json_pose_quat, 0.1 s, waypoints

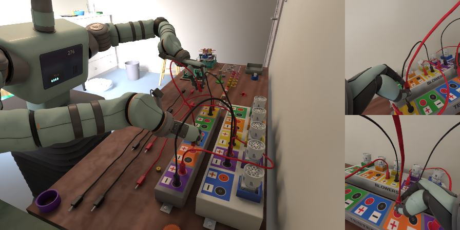R 676 -87 81, 4 58 -81, 100 -7 0, 2, tips 13 30 104, 13 50 105, 5 38 53. L 631 125 157, 33 -44 -84, -94 -6 -34, 2, tips 13 -29 104, 14 -50 105, 6 -38 52. Base. Camera 798 -531 437, -33 79 -51, 93 38 -1
{"right": {"position": [0.676, -0.087, 0.081], "rotation": [0.209, -0.695, -0.650, -0.226], "gripper": 0.002, "thumb": [0.013, 0.030, 0.104], "index": [0.013, 0.050, 0.105], "middle": [0.005, 0.038, 0.053]}, "left": {"position": [0.631, 0.125, 0.157], "rotation": [0.037, 0.672, -0.683, 0.284], "gripper": 0.002, "thumb": [0.013, -0.029, 0.104], "index": [0.014, -0.050, 0.105], "middle": [0.006, -0.038, 0.052]}, "base": [0.000, 0.000, 0.000]}

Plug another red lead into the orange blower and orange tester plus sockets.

{"right": {"position": [0.675, -0.089, 0.071], "rotation": [0.207, -0.696, -0.649, -0.226], "gripper": 0.000, "thumb": [0.013, 0.038, 0.101], "index": [0.014, 0.041, 0.102]}, "left": {"position": [0.679, 0.112, 0.157], "rotation": [0.087, 0.680, -0.677, 0.270], "gripper": 0.000, "thumb": [0.014, -0.039, 0.101], "index": [0.015, -0.041, 0.102], "middle": [0.006, -0.038, 0.053]}, "base": [0.001, 0.000, 0.000]}
